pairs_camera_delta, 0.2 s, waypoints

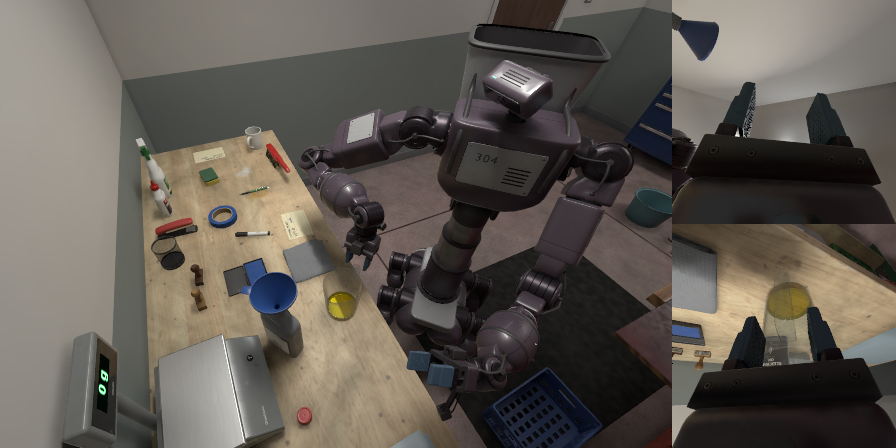R 70 117 996, -14 82 55, 86 37 -34, 50. L 182 298 656, -90 -24 -35, 37 -1 -93, 60. Camera 1848, 1 -69 -72

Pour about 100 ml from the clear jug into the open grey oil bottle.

R: position x=-7 y=+23 z=+17 rotation rx=-0.2 ry=-0.2 rz=+0.0 | L: position x=+1 y=+0 z=+1 rotation rx=-0.2 ry=+0.0 rz=+0.0
